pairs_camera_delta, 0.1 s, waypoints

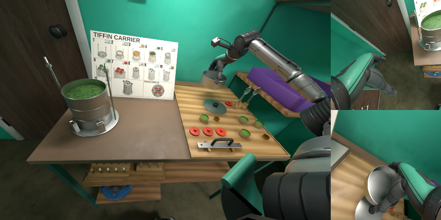R 255 -179 630, -14 74 66, 5 -66 75, 96, tips 16 -23 117, 21 116 118, 4 115 122, -13 111 119, -29 105 102. L -416 28 105, -14 74 65, 56 61 -57, 96, tips 15 12 123, 21 -106 124, 4 -106 125, -13 -107 122, -28 -104 102. Base. Head -35 29. Camera 396, 14 -74 -65

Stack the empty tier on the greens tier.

R: position x=-62 y=-8 z=-47 rotation rx=-0.5 ry=+1.1 rz=+1.3 thumb thumb_x=-4 thumb_y=+3 thumb_z=+0 index index_x=-1 index_y=-11 index_z=+4 middle middle_x=+1 middle_y=-10 middle_z=+2 ring ring_x=+1 ring_y=-5 ring_z=+2 little little_x=+0 little_y=+0 little_z=+0 | L: position x=+0 y=+0 z=+0 | base forward=+0 left=+0 turn_left=+0.1 | head pan=+0.1 tilt=+0.0
